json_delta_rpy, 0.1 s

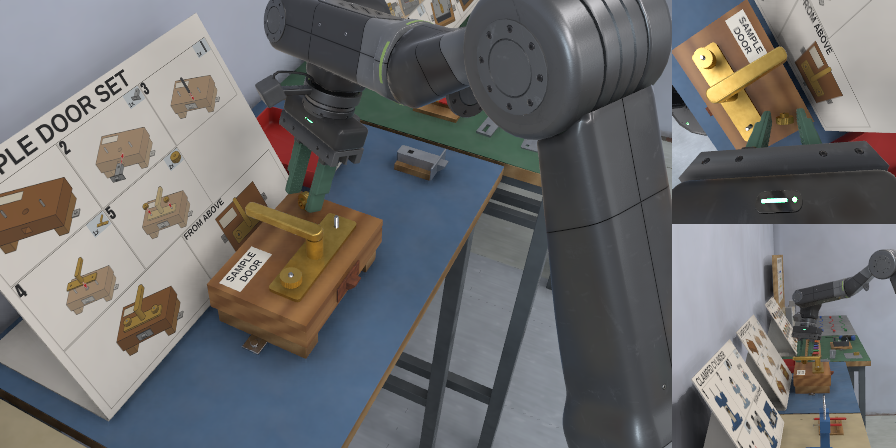R 620 146 99, -9 30 -95, 95 30 1, 35. Base. Camera -51 343 688, 69 -25 -68, -34 -94 0

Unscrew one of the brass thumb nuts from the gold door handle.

{"arm": {"position": {"x": 0.3, "y": -1.0, "z": -0.6}, "rotation": {"roll": 5.5, "pitch": 1.7, "yaw": 0.1}}}
